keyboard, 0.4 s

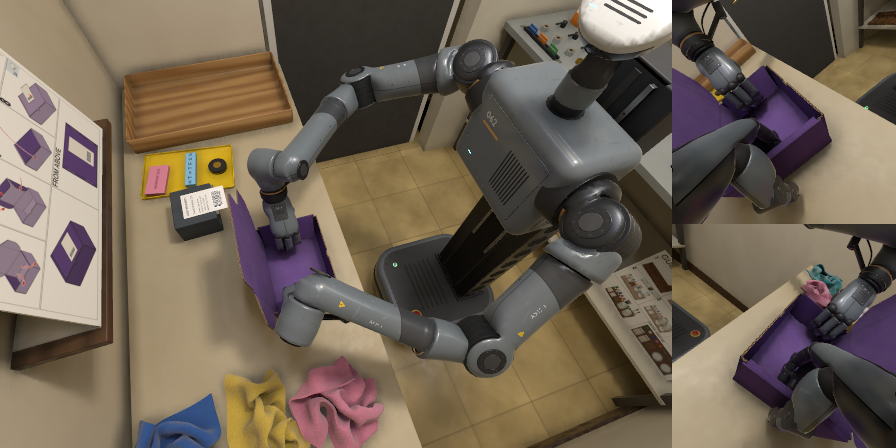R -98 820 433, -5 98 18, 29 18 -94, 36, tips 17 21 123, 26 75 124, 6 72 124, -15 70 121. L -42 824 215, 6 99 -16, 26 -17 -95, 31, tips 17 -23 123, 26 -70 125, 6 -71 125, -15 -71 121. Base. Camera 857, 3 87 49, 100 -4 0

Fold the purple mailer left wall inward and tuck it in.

R> x4 index 0 -3 1 L> x2 thumb 0 -2 0 index 0 2 0 middle 0 3 0 ring 1 3 1
